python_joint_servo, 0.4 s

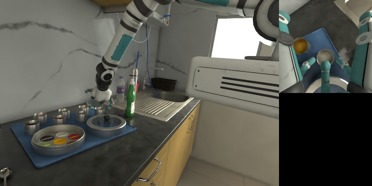R joints -9 64 82 104 -18 67, 772 33 916, 50 -23 -84, -86 -26 -44, 104, tips 0 -118 127, 112 -36 130, 24 33 147, 12 -17 93, -39 -12 146. Torso joints 854. Base. Camera 7 502 1204, 68 -70 -22, -70 -71 9
arm.servo_j([-0.150, 1.114, 1.440, 1.822, -0.312, 1.171])
arm.gripper.move(0.104)
arm.move_thumb(0.000, -0.118, 0.127)
arm.move_index(0.112, -0.036, 0.130)
arm.move_middle(0.024, 0.033, 0.147)
arm.move_ring(0.012, -0.017, 0.093)
arm.move_little(-0.039, -0.012, 0.146)
torso.move(0.854)
base.move(0.000, 0.000, 0.000)

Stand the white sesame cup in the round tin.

arm.servo_j([-0.151, 1.135, 1.427, 1.794, -0.310, 1.201])
arm.move_thumb(0.000, -0.118, 0.128)
arm.move_index(0.112, -0.036, 0.129)
arm.move_middle(0.024, 0.033, 0.146)
arm.move_ring(0.012, -0.017, 0.094)
